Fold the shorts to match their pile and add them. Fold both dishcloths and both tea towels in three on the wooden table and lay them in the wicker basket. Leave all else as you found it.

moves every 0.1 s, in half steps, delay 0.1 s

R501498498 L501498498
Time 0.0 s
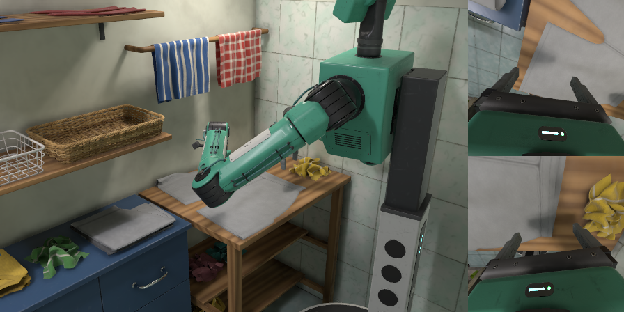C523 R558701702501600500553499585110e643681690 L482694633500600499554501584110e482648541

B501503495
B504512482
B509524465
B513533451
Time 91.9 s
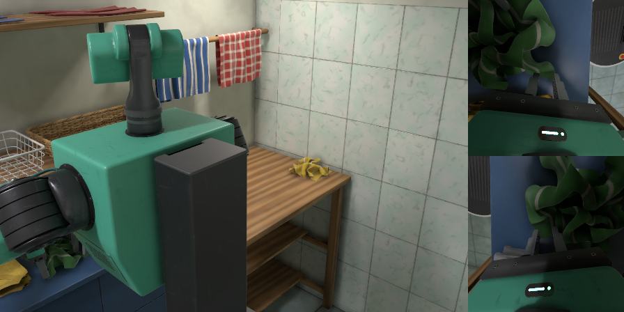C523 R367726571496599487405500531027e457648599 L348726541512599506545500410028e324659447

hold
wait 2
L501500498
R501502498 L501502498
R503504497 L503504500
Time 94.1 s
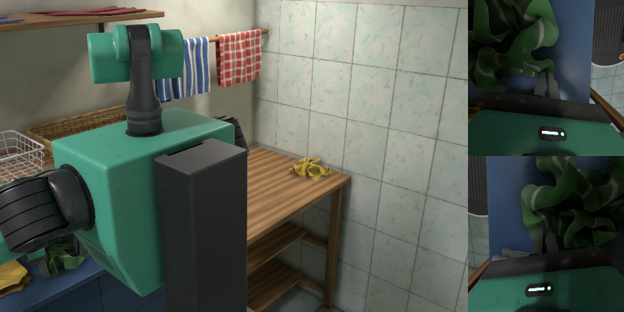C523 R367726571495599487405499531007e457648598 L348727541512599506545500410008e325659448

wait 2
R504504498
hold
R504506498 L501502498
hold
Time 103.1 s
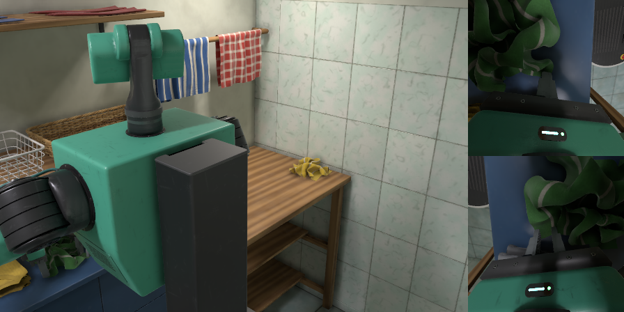C523 R371727571498600501405498531023e456647599 L348727541512599506545500410000e325659447

hold
hold
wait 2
R501506498502500501495
hold
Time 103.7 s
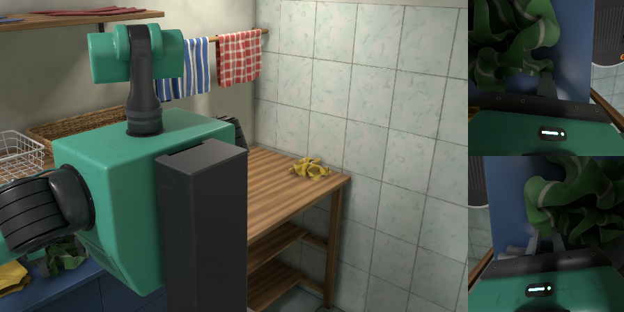C523 R370727571498600501405498531020e456647599 L348727541512599506545500410000e325659447

hold
hold
R500506500499502502495
hold
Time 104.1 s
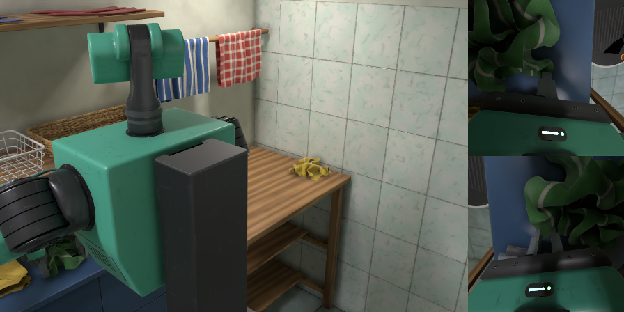C523 R370727571498600501405498531014e456647599 L348727541512599506545500410000e325659447

R503506500502500501500
hold
R500508500500500500496
R500506500500500500500
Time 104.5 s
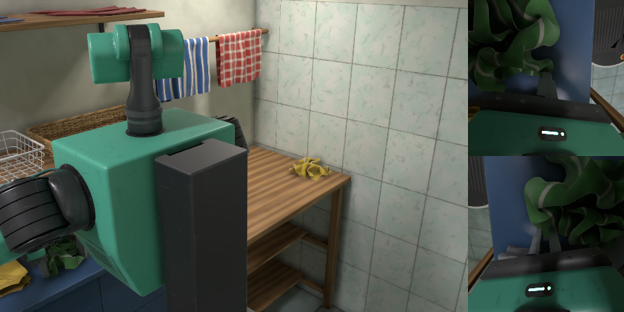C523 R370727571498600501405498531009e456647599 L348727541512599506545500410000e325659447

hold
R503506500
R503506500502500501497
hold
R500506500500500500504
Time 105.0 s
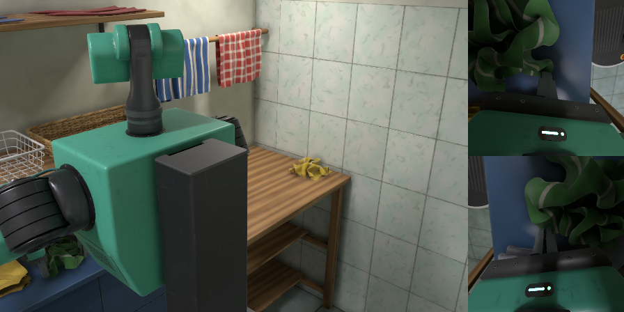C523 R371727571498600501405498531003e457647599 L348727541512599506545500410000e325659447

hold
R501508498502500501495
R503506500
hold
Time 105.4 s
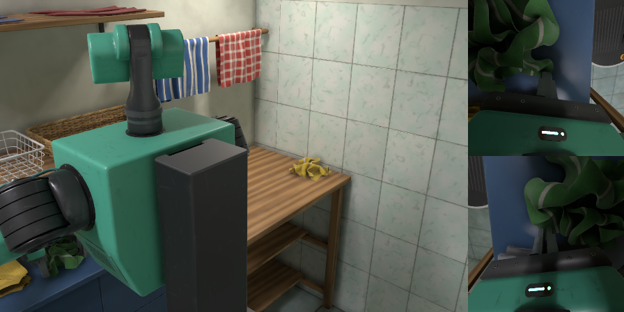C523 R370727571498600501405497531000e457647599 L348727541512599506545500410000e325659447

hold
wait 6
R501496498500500500510
R503494500499502502518
R502494501
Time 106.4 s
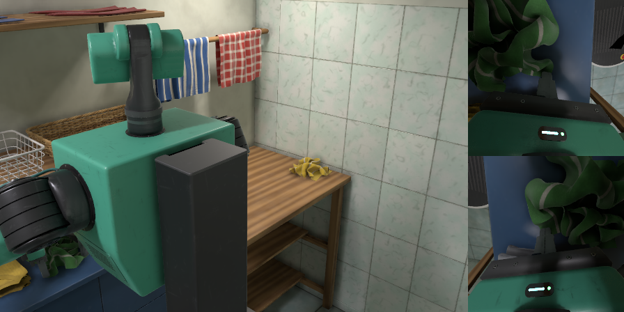C523 R370726571497600501405497531017e457647599 L348727541512599506545500410000e325659447

R499494502500500500510
R497494503
R496498505
hold
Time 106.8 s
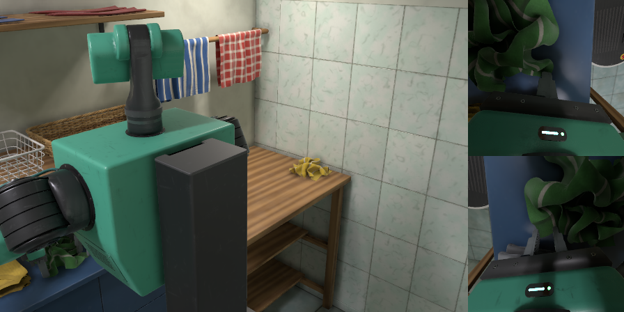C523 R370725572497600501405497532028e457647599 L348727541512599506545500410000e325659447

hold
hold
R510494498502484501500
R517492495502470501500
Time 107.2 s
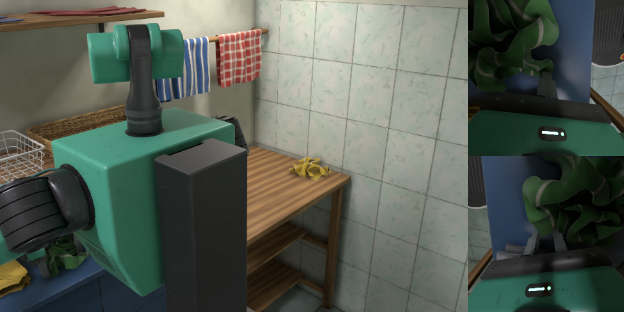C523 R370725572497600501405497530028e458646600 L348727541512599506545500410000e325659447

R513500497500478500500
R506508499
R501508498
hold
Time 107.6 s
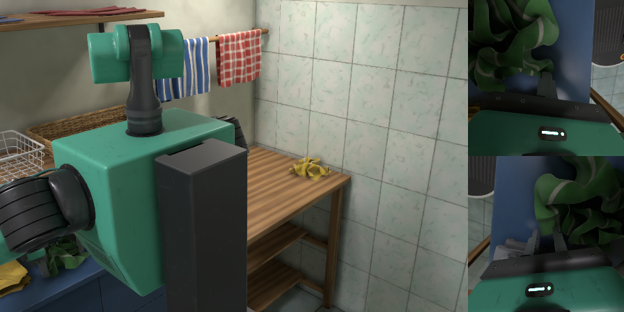C523 R372726572497600501402497518028e458646600 L348727541512599506545500410000e325659447

hold
hold
R502500501
R500502500
R501504498
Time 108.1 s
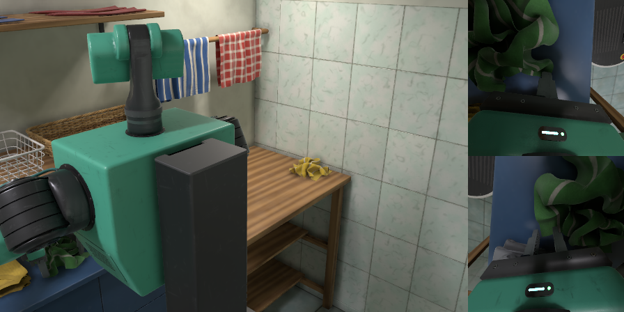C523 R372727572497600501402497518028e458646600 L348727541512599506545500410000e325659447

R501506498
R501506498
hold
hold
hold
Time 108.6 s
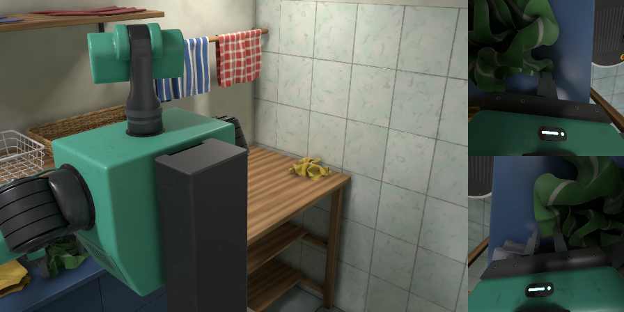C523 R372727572497600501402497518028e458647600 L348727541512599506545500410000e325659447

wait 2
R501506498500500500494
R501504498
hold
R503504500
R503504500500500500493
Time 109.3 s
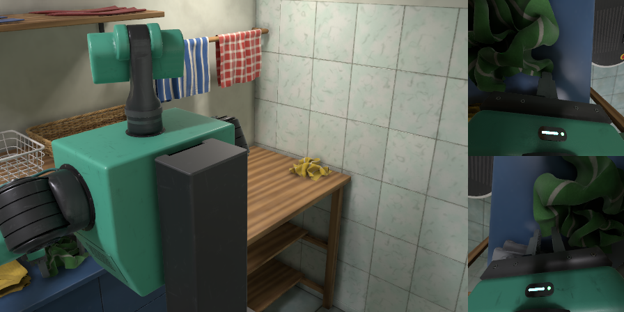C523 R372727572496600501402496518022e458647600 L348727541512599506545500410000e325659447

hold
R503506500
hold
R503504500500500500493
hold
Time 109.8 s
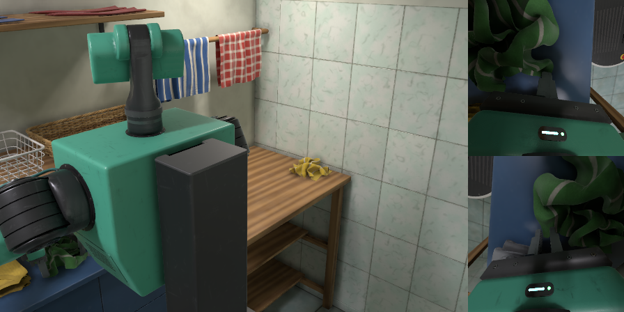C523 R372727572496600501402496518010e459647600 L348727541512599506545500410000e325659447

hold
hold
R503506500501500498497
hold
R504504498500500497503
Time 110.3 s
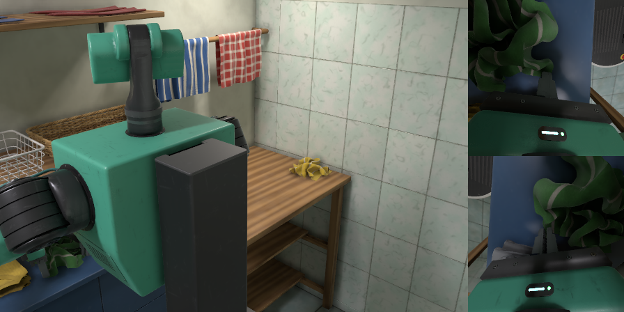C523 R372727572496600501402496518005e458647600 L348727541512599506545500410000e325659447

hold
R503506500500500500495
hold
R503504500
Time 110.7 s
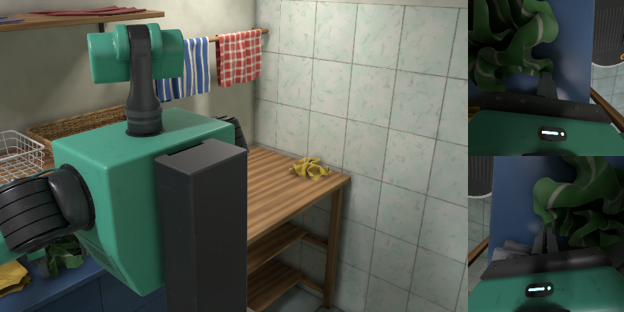C523 R372727572496600501402496518002e459647600 L348727541512599506545500410000e325659447

hold
hold
hold
R503506500
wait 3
L500490497496500505500
L500482497494498511500
L501486498495498509500
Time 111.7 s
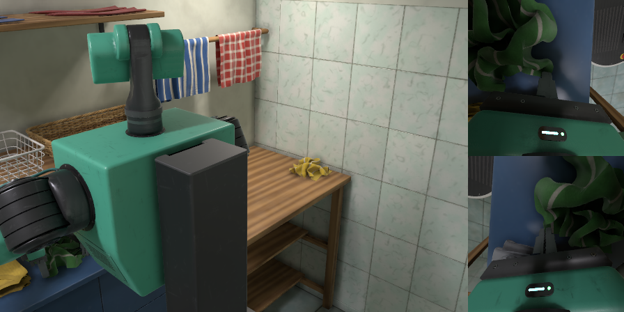C523 R372727572496600501402496518002e459647600 L348725541509599505545500411000e324658448

hold
hold
hold
L504494495499500504517
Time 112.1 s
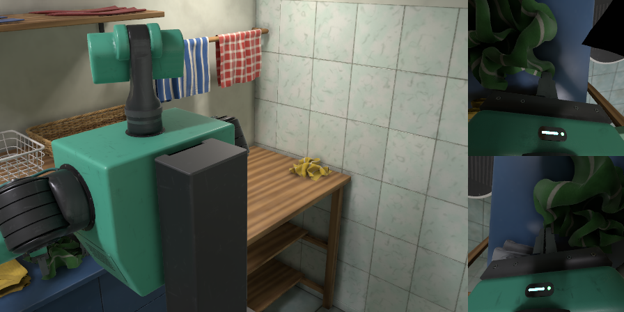C523 R372727572496600501402496518002e459647600 L348724540506600503545500411000e324658449

L508488491499502507535
L510486490500502510500
L509488492500500510500
L505492494
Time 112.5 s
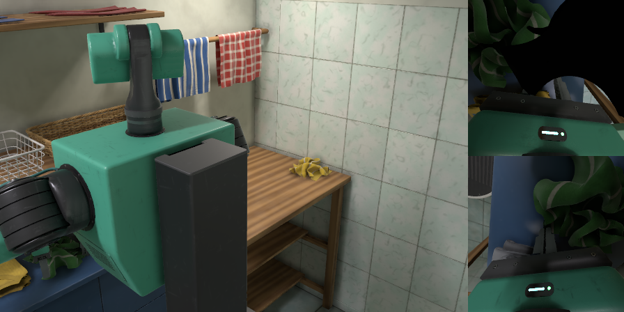C523 R372727572496600501402496518002e459647600 L349722539500600503545503411035e324657449

L503496497499500502500
hold
hold
L501510498
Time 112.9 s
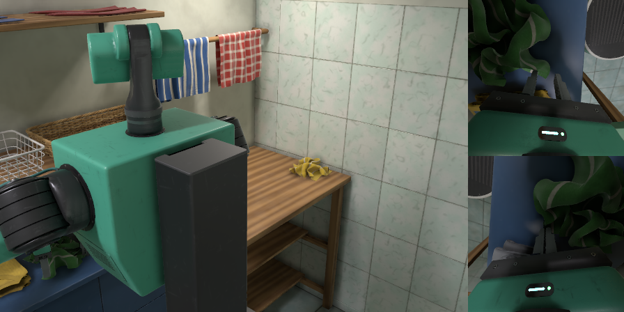C523 R372727572496600501402496518002e459647600 L350721539499600502545502411035e324657449

L501518498
L501522498
L503520500
L503512500
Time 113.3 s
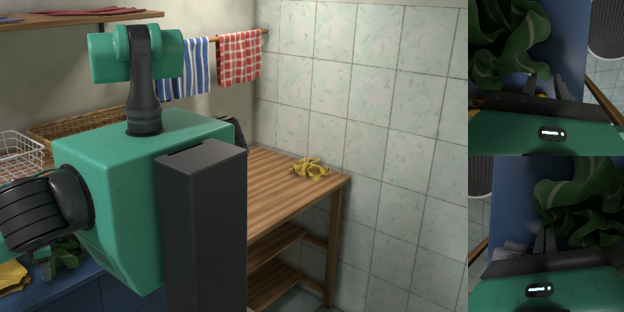C523 R372727572496600501402496518002e459647600 L350726538499600502545502411035e325659449

L500502500
hold
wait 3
L501502498
L501504498
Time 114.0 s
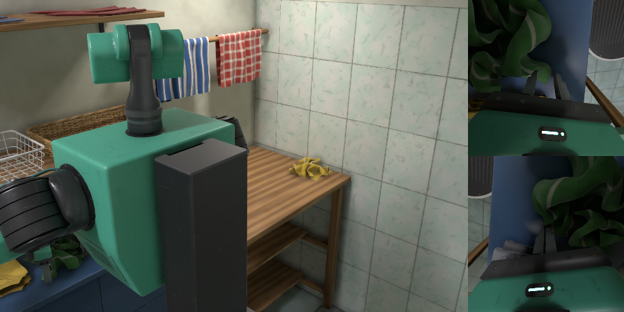C523 R372727572496600501402496518002e459647600 L350727539499600502545502411035e325659449

L500504500
L500506500
hold
L501504498
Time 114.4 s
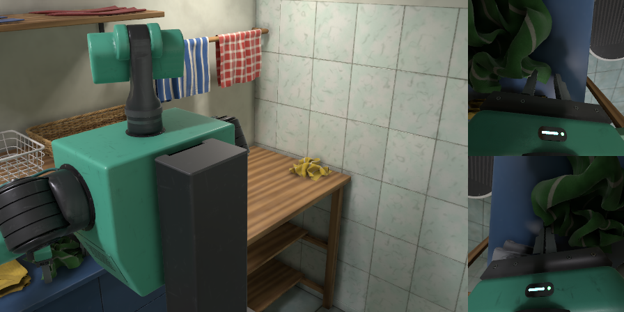C523 R372727572496600501402496518002e459647600 L350727539499600502545503411035e325659449

hold
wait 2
L501504498500500500494
hold
hold
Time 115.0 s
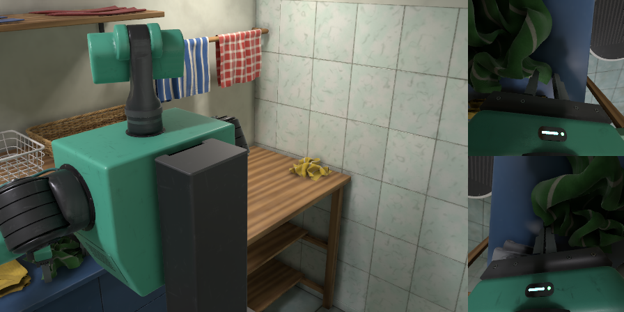C523 R372727572496600501402496518002e459647600 L350727539499600503545503411029e325659449

L501506498
L501506498500500500494
hold
L501504496
hold
L503506497498500499493
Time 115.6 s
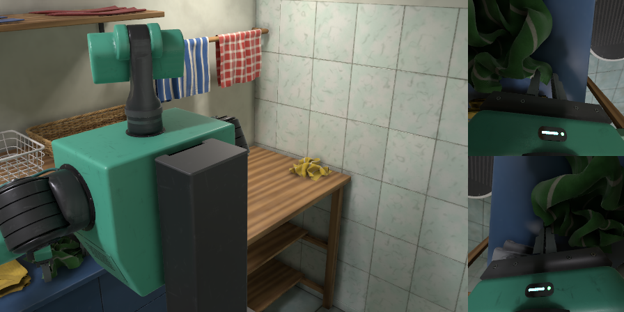C523 R372727572496600501402496518002e459647600 L350727539498600503545504411023e325659449

hold
hold
hold
L501504498500500500493
hold
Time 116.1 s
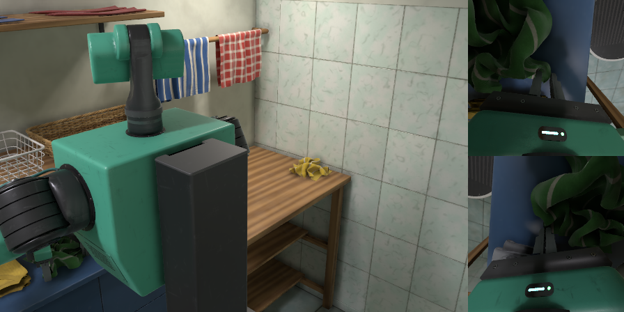C523 R372727572496600501402496518002e459647600 L350727539499600503545503411011e325659449

hold
L501506496
L501506496498500499497
hold
hold
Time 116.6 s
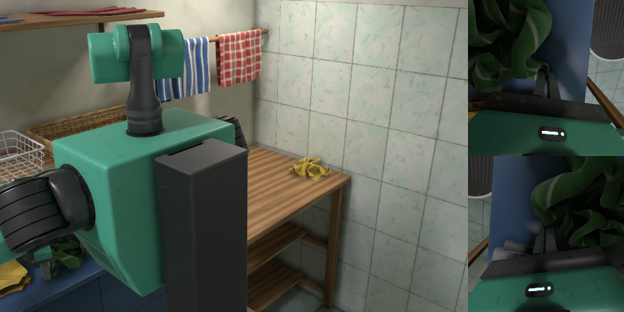C523 R372727572496600501402496518002e459647600 L350727539499600503545503411006e325659449

L501504498
hold
hold
hold
hold
L503506497
hold
hold
L501504498
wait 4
L503506497
hold
hold
L501504498
hold
hold
hold
L501506498
hold
hold
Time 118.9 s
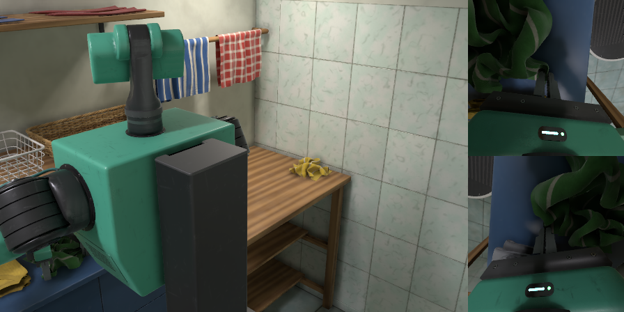C523 R372727572496600501402496518002e459647600 L350727539499600503545503411006e325659449

L503504497
hold
L501506498500500500495
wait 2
L500504497
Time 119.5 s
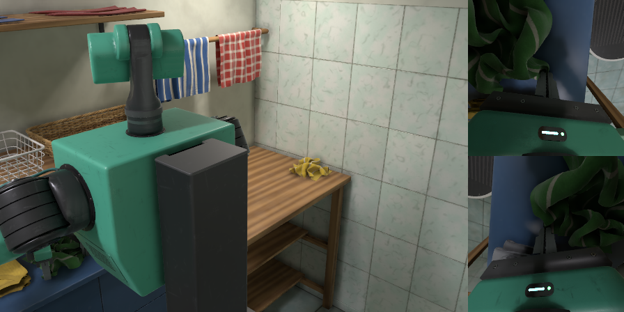C523 R372727572496600501402496518002e459647600 L350727539499600503545503411002e325659449

hold
L501506498
hold
hold
L501504498
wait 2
R510496490506512505500 L503496493505496507500
R518486484510522510500 L506486487510490513500
R524478480513526513500 L508476483513488513500
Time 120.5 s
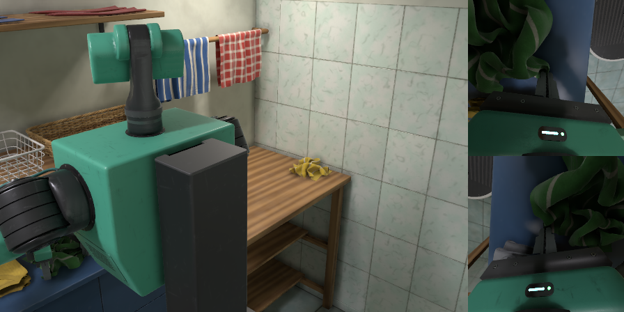C523 R373726571494600504403493523002e461647601 L350726538495600505547507412002e324659447

R525472479513524513500 L509472482513490513500
R526472477511522514500 L510472478513490513500
R526472477509518515500 L512470476514488511500
R530470478507516516500 L511468473514488511500
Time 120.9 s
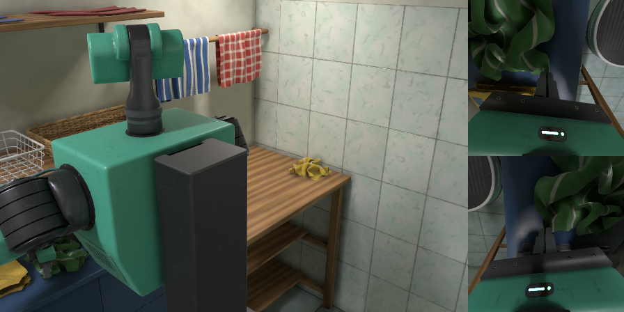C523 R378720566485598515410480539002e467648602 L352720534485598514552520417002e323659440

R532466477507514516500 L514468473514490511500
R533466478509514515500 L517466470512490510500
R535464479509516515500 L517464470514488508500
R534464481507516516500 L515464471515488510500
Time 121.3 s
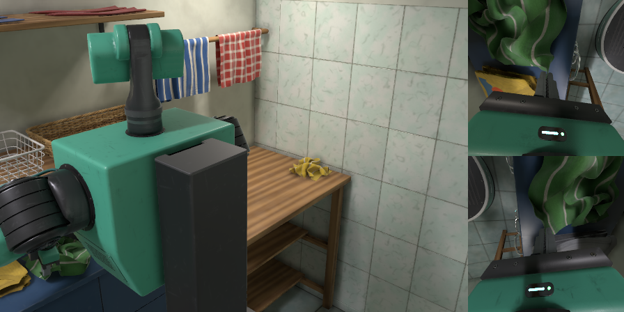C523 R385713562475594523418467547002e473649603 L355713528476594523557533425002e322660434

R529462483506514515500 L515462471514490511500
R528460484506512512500 L514460473511492509500
R527458486502512510500 L513460477507492503500
R526458487501512508500e509492505 L512458479507492503500
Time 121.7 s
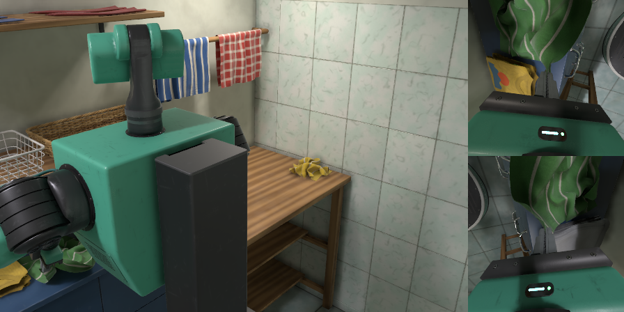C523 R391705558468590530427457553002e477649604 L358704522468590530560544433002e322660430

R524456489501510508500e508490506 L513456477507494503500
R526452490502510510500e508490506 L512452479507494503500
R523454493502510510500 L511454480507494503500
R514472496501508506500 L507472488
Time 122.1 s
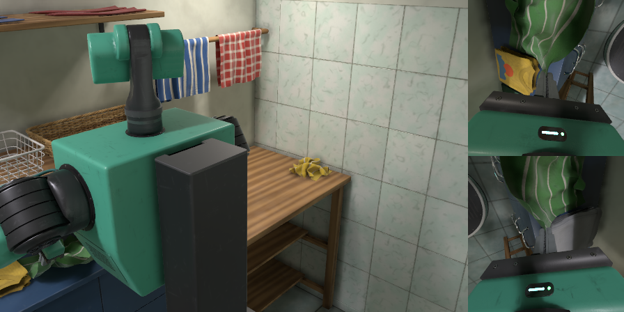C523 R397695556464587534435451558002e479647605 L360694517465587534562549439002e321658428

L504490495502498501500
hold
hold
R501498498
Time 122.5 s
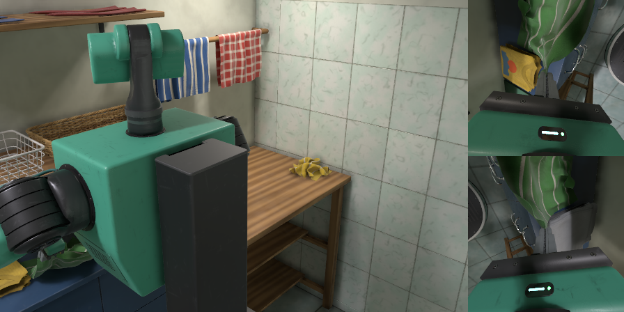C523 R397693556464587534437450560002e479647605 L360692517464587534563550440002e321658429

hold
R501496498 L501498498
R501492498e500492500 L501492498e497488500
R501482498e500482500 L501482498e497476500
R501470498e500470500 L501470498e498468499
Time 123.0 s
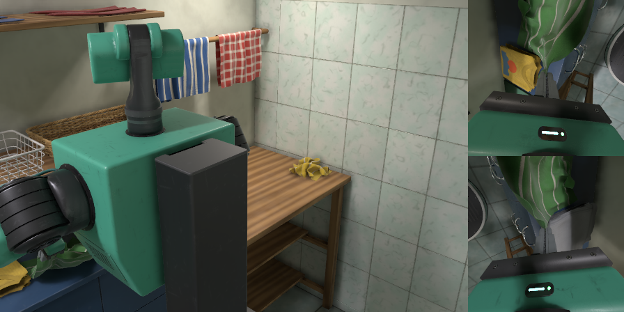C523 R397691556464587534437450560002e479645605 L360691517463587534563550440002e321656429

R501460498e500462500 L501460498e500462500
R501452498e499456502 L501452498e499456502
R501448498e499454502 L501448498e497456503
R501450498e499458502 L501450498e499458502
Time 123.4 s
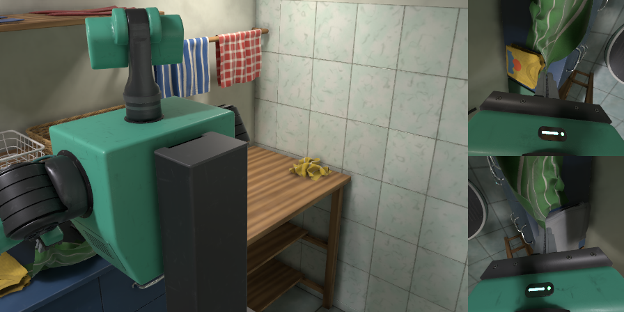C523 R397682556464587534437450560002e479636605 L360682516464587534563550440002e320647429

R501456498e500458500 L501454498e499458502
R501460498e500460500 L501458498e500458500
R501460498e500460500 L501460498e500460500
R501460498e500460500 L501460498e500460500
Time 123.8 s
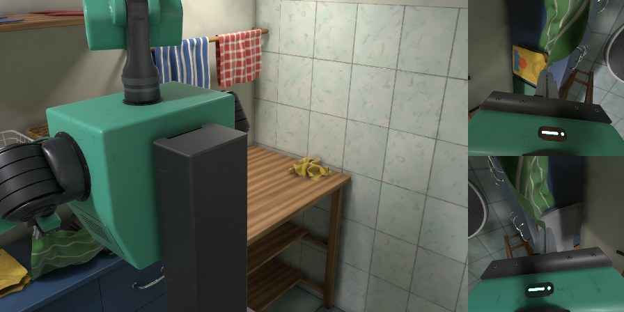C523 R397672556464587534437450560002e479627605 L360672516464587534563550440002e320638429

R501460498e500460500 L501460498e500460500
R501458498e500460500 L501458498e500460500
R503462497e500462500 L501462498e500462500
R503460497e500462500 L501460498e500462500
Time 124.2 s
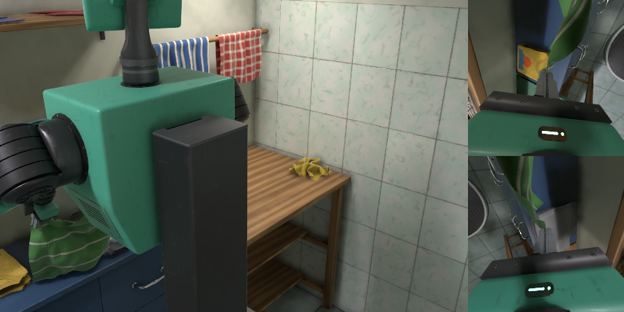C523 R397663556464587534437450560002e479618605 L360663516464587534563550440002e320629429

R501458498e500460500 L501458498e500460500
R501460498e500460500 L503458500e500460500
R501460498e500460500 L503458500e500460500
R501458498e500460500 L501458498e500458500
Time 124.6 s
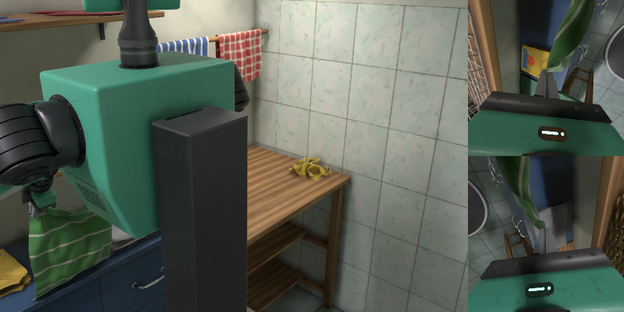C523 R397655556464587534437450560002e479609605 L361655517464587534563550440002e320621429

R501458498e500458500 L501458498e498458499
R501460498e502458501 L501460498e500458500
R501462498e503460500 L501462498e501460498
R503468500e504462498 L501470498e501462496
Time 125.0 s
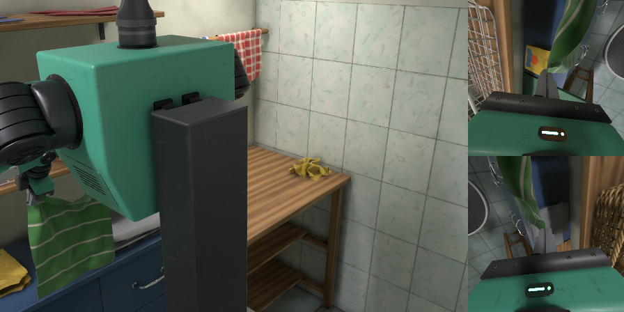C523 R397646556464587534437450560002e479600605 L360646517464587534563550440002e321611429

R501478498e503474500 L503480497e501472496
R501490498 L503490497
hold
hold
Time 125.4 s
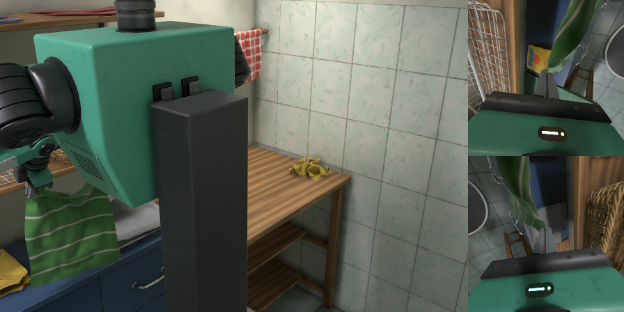C523 R397643556464587534437450560002e479597605 L361643516464587534563550440002e321608428

hold
hold
hold
hold
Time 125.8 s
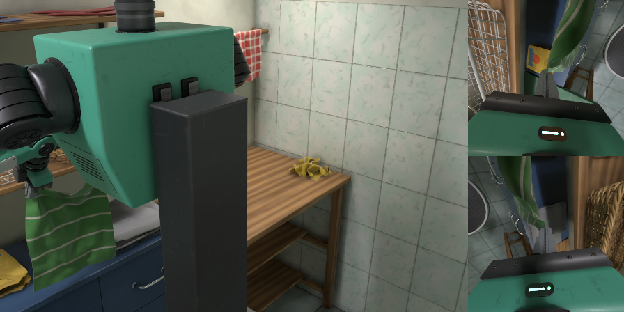C523 R397643556464587534437450560002e479597605 L360642516464587534563550440002e321608429

hold
hold
hold
hold
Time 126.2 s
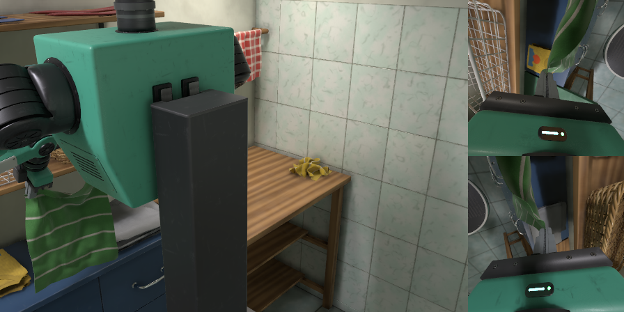C523 R397643556464587534437450560002e479597605 L360642516464587534563550440002e321608429

hold
hold
hold
hold
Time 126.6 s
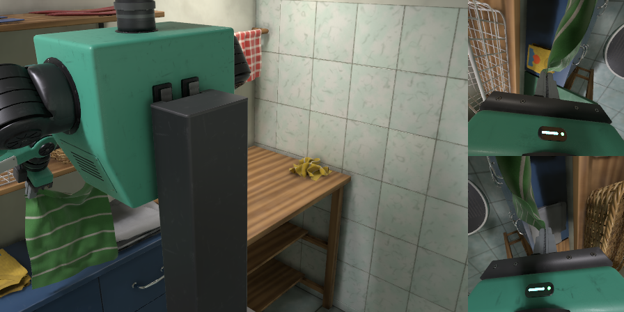C523 R397643556464587534437450560002e479597605 L360642516464587534563550440002e321608429

hold
hold
hold
hold
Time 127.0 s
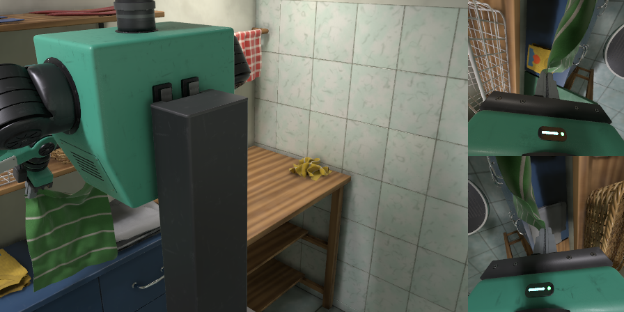C523 R397643556464587534437450560002e479597605 L360642516464587534563550440002e321608429

hold
hold
hold
hold
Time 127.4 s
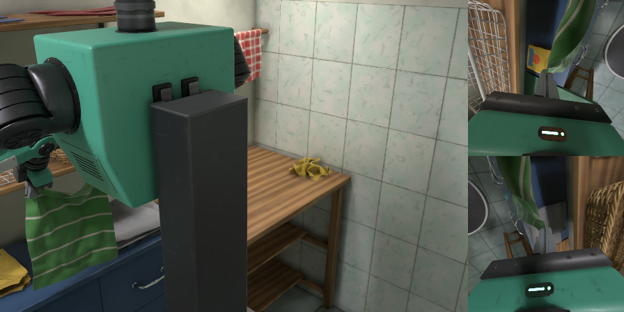C523 R397642556464587534437450560002e479597605 L360642516464587534563550440002e321608429

hold
hold
hold
hold
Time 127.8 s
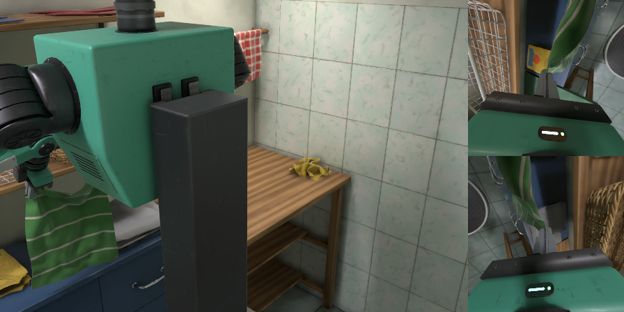C523 R397642556464587534437450560002e479597605 L360642516464587534563550440002e321608429

hold
hold
hold
hold
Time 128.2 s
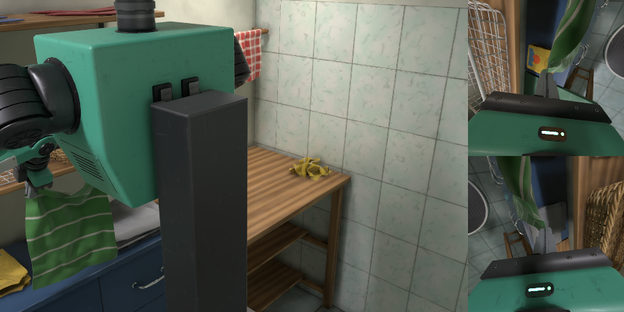C523 R397642556464587534437450560002e479597605 L360642516464587534563550440002e321608429

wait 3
B499496499
B498490498
B496482498
B494476496
